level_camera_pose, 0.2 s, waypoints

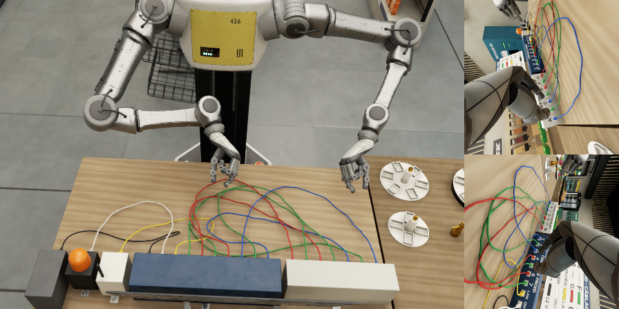R -9 1114 834, -29 59 -75, 93 0 -36, 13, tips 15 30 135, 16 72 136, 7 47 80, -11 44 71. L 431 1115 819, 24 59 -77, 96 0 29, 14, tips 15 -30 134, 16 -72 136, 7 -47 80, -11 -44 71. Base. Camera 1246, 2 76 65, 100 -3 0
R498778459471559425593500464013t500500500i500500500m500500500r500500500 L608779455524559423596500529014t500500500i500500500m500500500r500500500 B500500500

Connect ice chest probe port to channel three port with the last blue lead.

R498779459471559425593500464013 L608779455524559422596500529014m500500499
